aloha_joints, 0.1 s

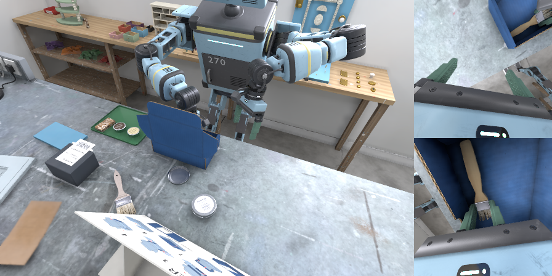R joints 108 8 -95 73 88 -84 -24, 534 2 20, 0 0 -100, 100 0 0, 30. L joints 145 44 -122 110 100 -66 15, 506 218 143, 22 -5 -97, -69 -71 -12, 110. Torso joints 450. Base. Camera 1161 338 698, -67 -28 -69, -40 92 2
[2.528, 0.767, -2.138, 1.925, 1.746, -1.150, 0.267, 1.00, 1.877, 0.131, -1.653, 1.277, 1.535, -1.461, -0.419, 0.27, 0.450, 0.000, 0.000, 0.000]

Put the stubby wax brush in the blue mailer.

[2.528, 0.767, -2.138, 1.925, 1.747, -1.150, 0.267, 1.00, 1.878, 0.124, -1.653, 1.266, 1.540, -1.468, -0.424, 0.41, 0.450, 0.000, 0.000, 0.000]
